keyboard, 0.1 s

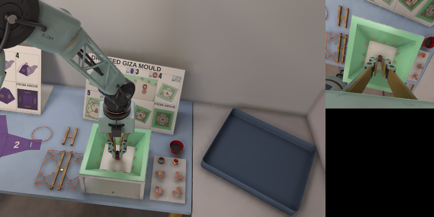R -73 998 676, 0 100 0, 100 0 6, 13. Camera 1126, 7 73 67, 99 -10 0

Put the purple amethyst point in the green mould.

> f2 x2
